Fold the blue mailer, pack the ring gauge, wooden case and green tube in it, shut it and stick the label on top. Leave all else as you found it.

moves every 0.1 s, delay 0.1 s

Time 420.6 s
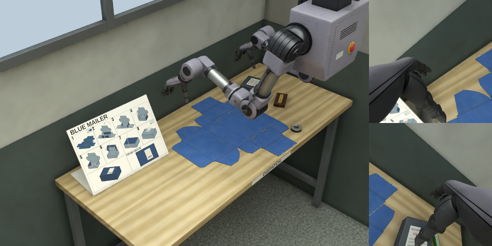C535 R580816829500600500428500570096t515488623i526605624m505606625r484606622l460602603e644785749 L490811737500600500572500430096t515512623i526395624m505394625r484394622l460398603e571784675

hold
Lm500502500
Lm500519499r501511501l500502501
Lm500544485r504542494l505524507
Li500501500m500555462r505563467l511553495
Lm500541456r503550447l512560467
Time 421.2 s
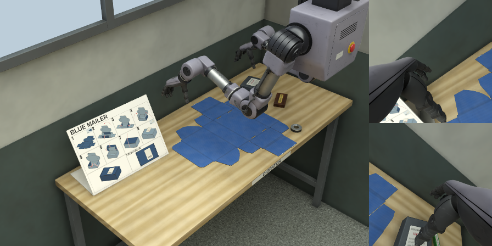C535 R580816828500600500428500570096t515488623i526605624m505606625r484606622l460602603e644785749 L490811737500600500572500430080t515512623i526395625m505439609r488438613l466425610e571784675

Lm500518469r501522457l507538454
Lm500504487r500504479l501510466
Lm500501494r500501493l499499485
Lm500500496r500500495l500499494
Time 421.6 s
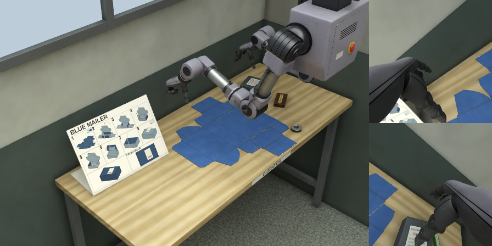C535 R580816828500600500428500570096t515488623i526605624m505606625r484606622l460602603e644785749 L490811737500600500572500430071t515512623i526396624m505457578r489461570l473463564e571784675

Rm500498500 Lm500500497l500500496
Rm500481499r501490501l500498501
Rm500456485r504458494l505476507
Rm500445462r505437467l511447495
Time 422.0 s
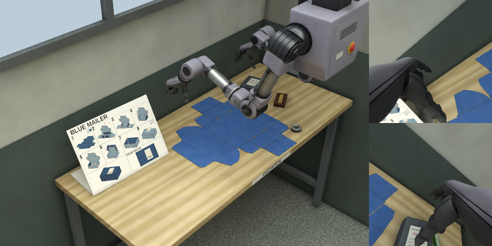C535 R579816828500600500428500570092t515488623i526605624m505584623r485590623l462595606e644785749 L490811737500600500572500430071t515512623i526396624m505457575r489460566l473462560e571784675

Ri500499500m500459456r503449447l512440467
Rm500482469r501478457l507462454
Rr500496479l501490466
Ri500501500m500499494r500499493l499502485
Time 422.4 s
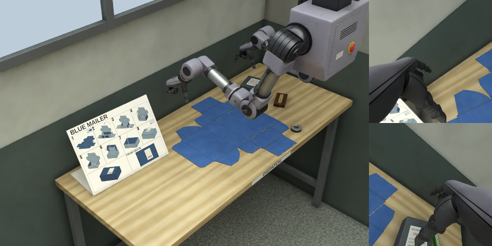C535 R580816828500600500428500570071t515488623i526604625m505543579r489540571l473537566e644785749 L490811737500600500572500430071t515512623i526396624m505457575r489460566l473462560e571784675

Ri500499501m500500495r500500495l500501494 Li500501501
R496501497501498501500t500503501i499492501l500500496 L505501500500503500500t500497501i499508501
R490504493501494502500t500507501 L512504499501507501500t500493501i499509501
R484507487502489503500t500510501i499494500 L521507498502512502500t500490501
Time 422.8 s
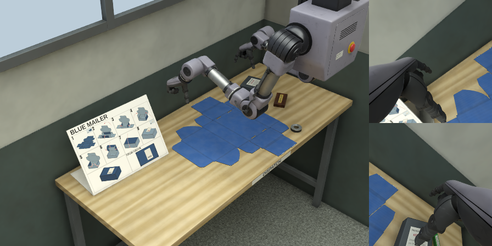C535 R578816828499600501427499568067t515489623i525599626m505543574r489540566l473538560e644785749 L492811737500600500569500428067t515511623i525401626m505457575r489460566l473462560e571784675

R478509483503485504500t500506501i500496500 L529509498503516502500t500494501i500504500
R475510481503483504500t500503500i500499500 L532509497504518502500t500497500i500501500
R473510481503483505500t500507501i499491501m500500499r500500499l500500499 L533510497504518502500t500493501i499509501m500500499r500500499l500500499
R474510481503483506500t500501500i500499500m500500501r500501500l500499500 L532510497504518502500t500499500i500501500r500499500l500501500
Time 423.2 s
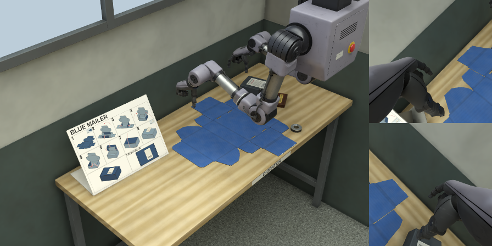C535 R568820821493600504413492549057t515498625i525595626m505543574r489540566l473538559e641784745 L504815736497600505550506414056t515502625i525406626m505457575r489460566l473462559e579787669

R474510481502483506500t500502500i500497500m500500501 L532510498504519501500t500498500i500502500r500499500l500501500
R474511481502483506500t500499499i500503499l500500501 L532510497504519501500t500501499i501496499r500500501l500500501
R474510482501483506500i500502500 L531510497504518501500m500500501
R474510481501483506500r500499500 L533511497504519500500i500498500
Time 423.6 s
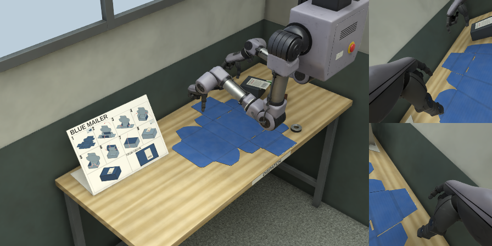C535 R556825813484599505405483525053t515500624i525592626m505543575r489541566l473537560e638784744 L518819735496599512525512404052t515500624i525408626m505457574r489460566l473463560e588789662

R474510482501483506500t500499500 L532510498504519500500t500501500
R474510482500483506500 L531510497504519500500
R474510482500482506500 L532510497504519499500
R474510482499483506500 L531510497504518499500
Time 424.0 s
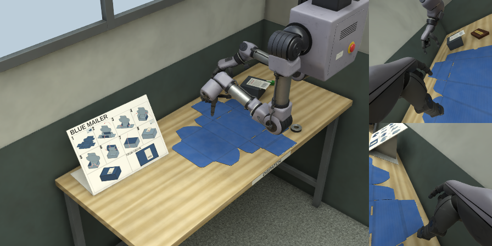C535 R542830804474596500404474496055t515499624i525594626m505543575r489540566l473538560e631780748 L534824733501598519493519402054t515501624i525406626m505457575r489460567l473463560e594790655

R474510483499483506500 L531510497504518499500
R477509485499485505500 L532510498505519498500
R483506488499488504500 L531510498504519498500
R489504492499492502500 L531511498504519498500
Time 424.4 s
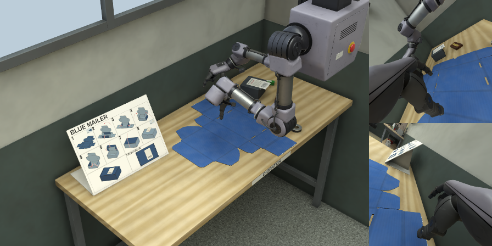C535 R532834797468594492409467476055t515499624i525594626m505543575r489540566l473538560e624774755 L548828732508597524467525409054t515501624i525407626m505457575r489460567l473463560e598790652

L532511498504519497500
L531510498503519497500
L532510498503519497500
L527509499503516497500
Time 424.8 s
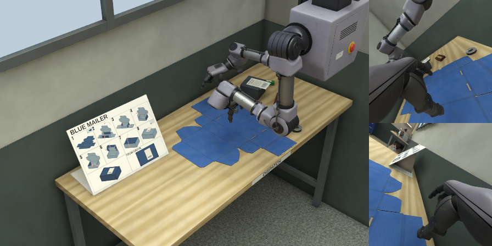C535 R531834796467594491410466473055t515499624i525594626m505543575r489540566l473538560e623773757 L560832731517595526447531421054t515501624i525407626m505457575r489460567l473463560e599789653

R500500500 L522507498502513498500
L513504499501508499500
hold
hold
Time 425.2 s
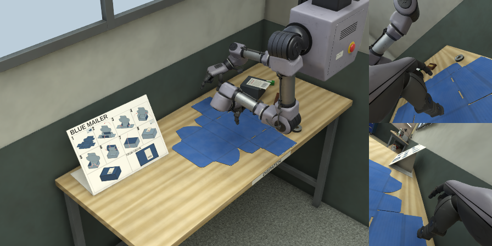C535 R531834796467594491410466473055t515499624i525594626m505543575r489540566l473538560e623773756 L569834731523594525435534432054t515501624i525407626m505457575r489460567l473463560e602789656

L500500500
hold
B500499504
B499495515
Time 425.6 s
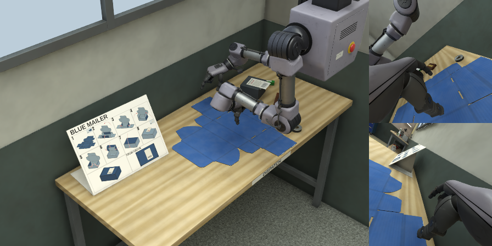C535 R531834796467594490410466473055t515499624i525594626m505543575r489540566l473538560e622773757 L569834730523594525436534432054t515501624i525407626m505457575r489460567l473463560e602789656

B499489530
B498484544
B498480556
B498477566
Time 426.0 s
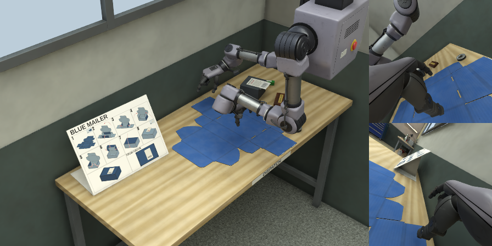C535 R523834786469594487414466462055t515499624i525594626m505543575r489540566l473538560e618773758 L568834726520594528445534424054t515501624i525407626m505457575r489460567l473463560e611789656

B498476570
L500500500 B497474574
B497475571
B498477566
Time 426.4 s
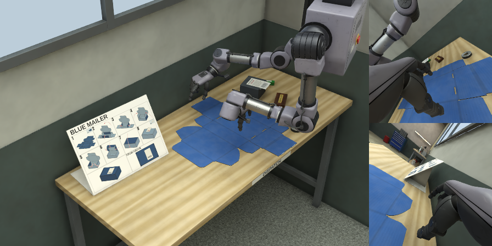C535 R511834767473594480424466445055t515499624i525594626m505543575r489540566l473538560e611773760 L569834718514594531462534414054t515501624i525407626m505457575r489460567l473463560e625789658

B498480558
L499500500500501500500 B498484548
B499488535
B500493520
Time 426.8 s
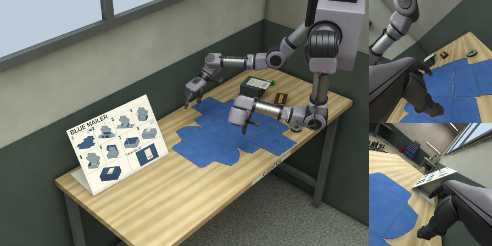C535 R506834753476594477432466435055t515499624i525594626m505543575r489540566l473538560e606773761 L570834712510594533474534410054t515501624i525407626m505457575r489460567l473463560e633789661

hold
hold
hold
hold
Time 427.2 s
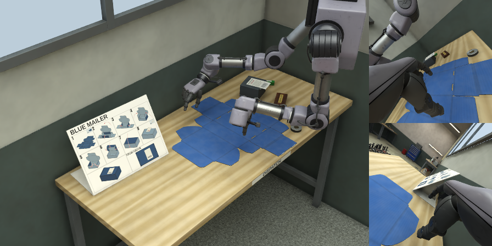C535 R505834751476594476434466433055t515499624i525594626m505543575r489540566l473538560e605773761 L570834712509594533476534409054t515501624i525407626m505457575r489460567l473463560e635789662

hold
R500501500 L500501500
R500507500e500507500 L500507500e500507500
R500516500e500516500 L500516500e500516500
R500523500e500521500 L500522500e500521500
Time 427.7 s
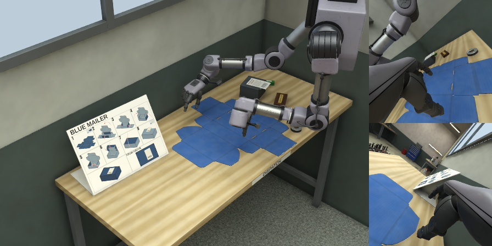C535 R505837751476594476434466433055t515499624i525594626m505543575r489540566l473538560e604773761 L570837712509594533476534409054t515501624i525407626m505457575r489460567l473463560e635790662

R500524500e499521501 L500524500e500522499
R500523500e499521501 L500524500e500522499
R500518500e501522499 L500519500e500521500
R500510500e502517499 L500510500e501515501
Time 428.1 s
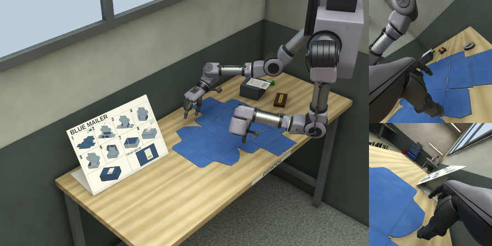C535 R505848751476594476434466433055t515499624i525594626m505543575r489540566l473538560e604785761 L570848712509594533476534409054t515501624i525407626m505457575r489460567l473463560e635801662

hold
hold
hold
hold
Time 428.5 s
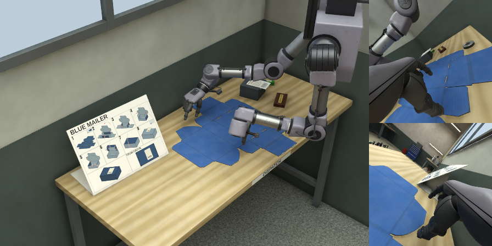C535 R505848751476594476434466433055t515499624i525594626m505543575r489540566l473538560e605787761 L570848712509594533476534409054t515501624i525407626m505457575r489460567l473463560e635803662

R500503500 L500503499
R498515498 L498515497
R496526496 L496526496
R497526497 L497526497
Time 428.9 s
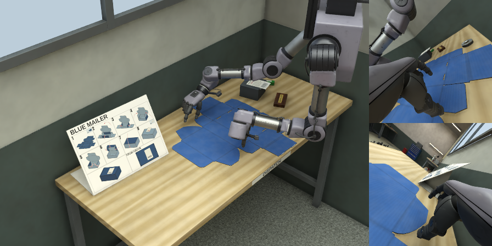C535 R505854750476594476434466433055t515499624i525594626m505543575r489540566l473538560e601784762 L569855711509594533476534409054t515501624i525407626m505457575r489460567l473463560e633803660

R499520500 L499520499
R501511501 L501511500
L500504500
hold
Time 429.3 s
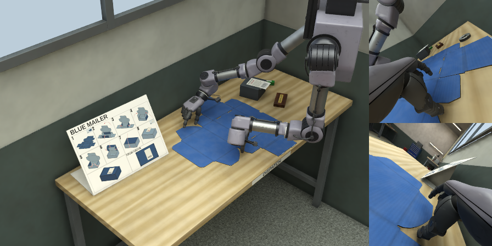C535 R504859750476594476434466433055t516499624i525594626m505543575r489540566l473538560e596779765 L568859711509594533476534409053t516500624i525407626m505457575r489460567l473463560e632803660

Lt499501500
R502501498t499500500 L501502502
R508501493 L497501509t498501500
R515500489 L493501516t498501500
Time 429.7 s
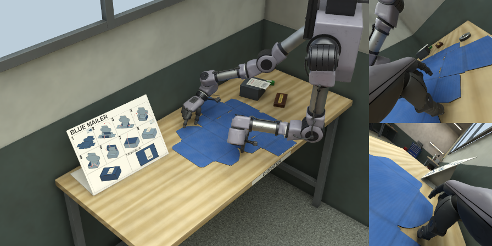C535 R505859749476594476434466433054t514499624i525594626m505543575r489540566l473538560e598782763 L568859712509594532476533409055t517501624i525407626m505457575r489460567l473463560e631803661

R516500491 L493501516t497500500
R513499495 L494500511
R508499499 L492500503501499500500
R505500502t501500500 L490500496501498500500t497498500
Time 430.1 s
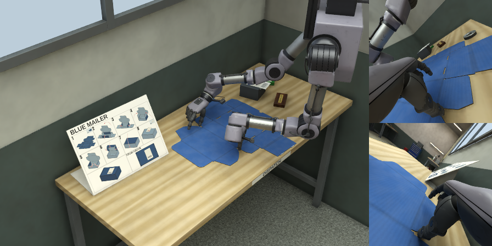C535 R510859747476594476434466433054t514500624i525594626m505543575r489540566l473538560e607788759 L565859716509594532476534409054t515501624i525407626m505457575r489460567l473463560e628803665

R505500504 L487500491501496500500
R508500504 L485500488501495500500
R512500504t501498500 L485500487500495500500t499501500
R515501504 L486500486500495501500
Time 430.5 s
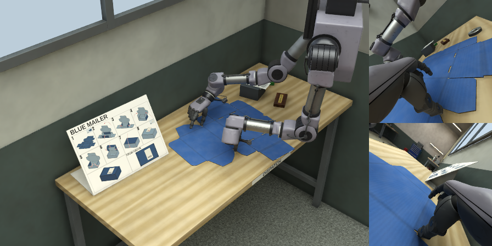C535 R514859748476594476434466433053t515501624i525594626m505543575r489540566l473538560e611791759 L559859712507594533483534408053t513499625i525407626m505457575r489460567l473463560e624804659

R518501504 L487500487500495501500t500502500
R519501503t501497500 L488501488500494500500t501501500
R519501502 L490501490500495500500
R517501502 L493501492500496500500
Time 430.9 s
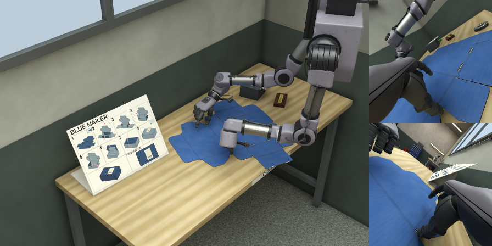C535 R521859749476594476434466433054t515500625i525594626m505543575r489540566l473538560e620796757 L553859707504594534490534406053t515500625i525407626m505457575r489460567l473463560e622804654

R511501501 L497500495t500502499
R504501500
hold
Rt502497499
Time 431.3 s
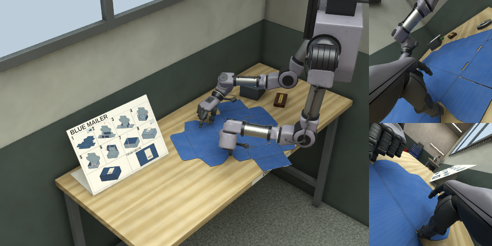C535 R524859750476594476434466433053t515500625i525594626m505543575r489540566l473538560e622797757 L552859705503594534492534406055t515501624i525407626m505457575r489460567l473463560e622804653

R501501500 L500501500t500500501
R505501499t501496499 L498501498500498500500
R510501499 L495501495500497500500t500499500
R514501500500500499500 L490501495499496500500
R515501502501500499500t502498500 L484501497499495501500t498501499
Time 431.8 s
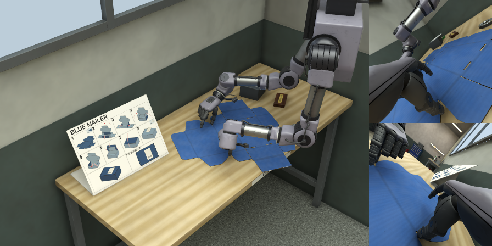C535 R526859750476594476434466433055t514499624i525594626m505543575r489540566l473538560e624798756 L551859705503594534494534406053t516499625i525407626m505457575r489460567l473463560e622804652

R515501507501500499500 L479501502499495501500t498502500
R514501512 L476501508499494500500
R509501517501500499500 L469501515499494500500
R504501520 L464501520499494500500t497501500
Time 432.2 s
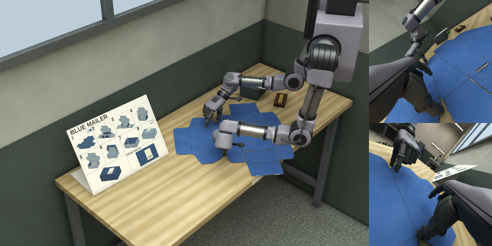C535 R532859752477595477433468433054t516499624i525594626m505543575r489540566l473538560e630800756 L543859705500595532501532405054t516501624i525407626m505457575r489460567l473463560e617803653

R501501520501500499500 L461501523499494501500
R502501519t498496500 L463501524500494501500t496499500
R504502516501500499500 L465501524500494501500t496498500
R505502513 L467501522499494501500t496497500
